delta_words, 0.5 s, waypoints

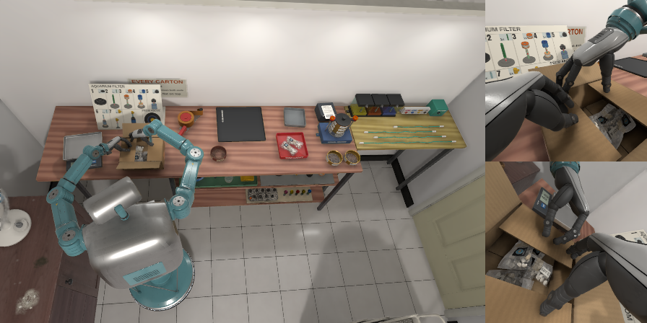R -460 1619 1013, -4 100 6, -98 -5 19, 96, tips 16 -11 124, 21 106 124, 4 106 126. L -525 1617 966, 67 74 5, -6 12 -99, 12, tips 15 -33 125, 22 -61 125, 4 -60 126. Base. Camera 1734, 8 87 49, 100 -10 0

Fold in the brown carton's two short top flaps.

R down 10 tipright 2t498502501i500500500m500500500 L down 2 near 1 tipaway 0 open 1t500500500i499500500m500500499 B500500500
